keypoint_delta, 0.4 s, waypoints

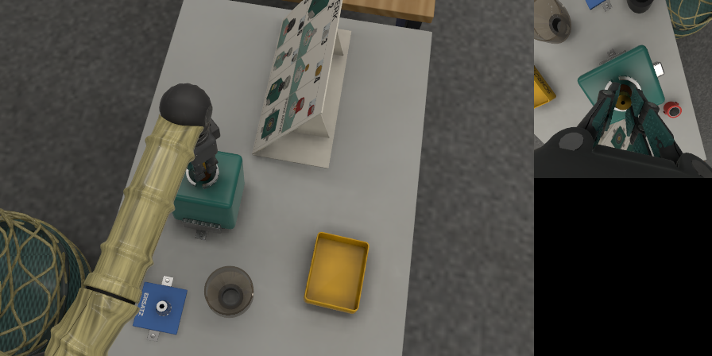R -133 1062 477, 0 100 1, -60 -1 80, 21. Camera 1275, 0 92 39, 100 0 0

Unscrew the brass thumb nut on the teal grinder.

R500500500509501488492500511
